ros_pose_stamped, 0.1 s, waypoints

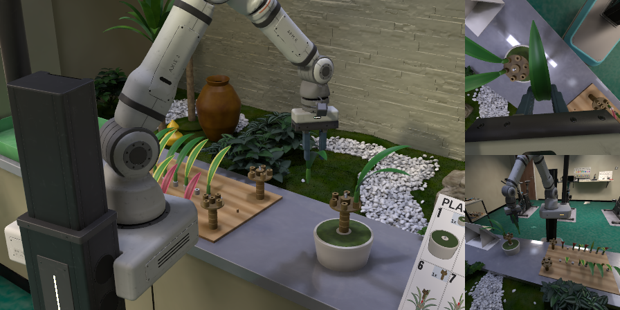R 463 -278 303, -7 -5 -100, -60 80 1, 28. Base. Camera -988 -831 999, 80 44 -41, 47 -88 -2
pose: {position: {x: 0.4627, y: -0.2784, z: 0.3025}, orientation: {x: 0.317, y: -0.947, z: 0.011, w: 0.041}}
gripper: {position: 0.0282}
base: {forward: 0.0000, left: 0.0000, turn_left: 0.000}

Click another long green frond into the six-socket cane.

pose: {position: {x: 0.4414, y: -0.3384, z: 0.3021}, orientation: {x: 0.206, y: -0.977, z: 0.010, w: 0.050}}
gripper: {position: 0.0000}
base: {forward: -0.0003, left: 0.0000, turn_left: 0.000}
